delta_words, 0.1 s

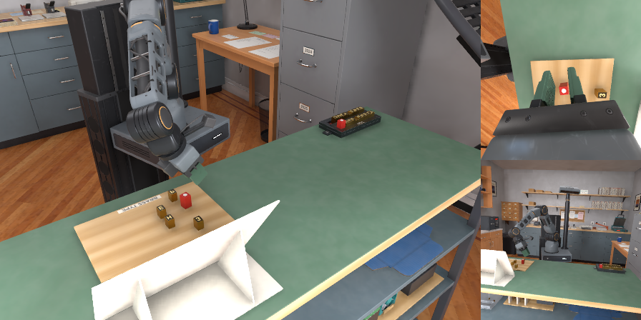R -115 490 760, 37 86 34, 68 0 -74, 25. Base. Camera 1442, -1 51 86, 100 2 0

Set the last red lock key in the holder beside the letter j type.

R left 17 down 15 near 14 tipaway 0 B500500500
